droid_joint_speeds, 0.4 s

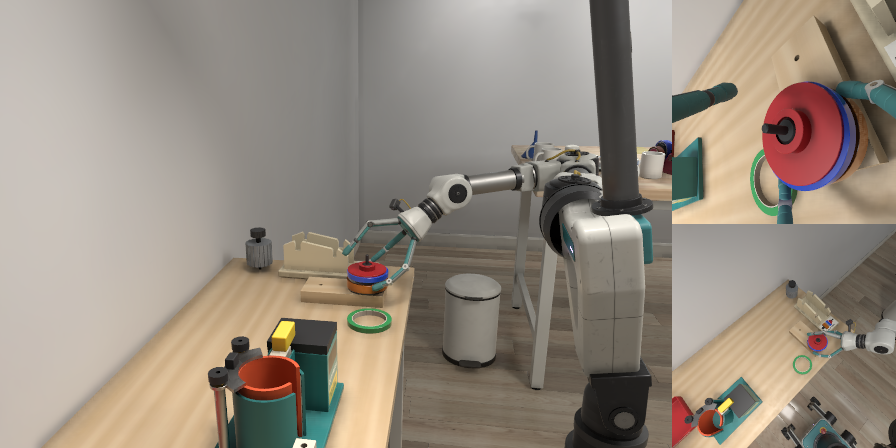R joints 102 106 -98 130 -87 32 -10, 515 -298 81, 71 39 -59, -51 -29 -81, 109, tips 0 -58 199, 54 33 199, -53 33 199. Torso joints 217. Base. Camera 285 955 596, 22 -93 -30, -98 -22 -2

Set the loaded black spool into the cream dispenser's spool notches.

[0.14, -0.06, 0.21, -0.08, 0.18, 0.34, 0.32, 0.46, 0.000, 0.000, 0.000, -0.008, -0.006, 0.000, 0.008, -0.009, -0.001, -0.004, 0.000, 0.000, 0.000]
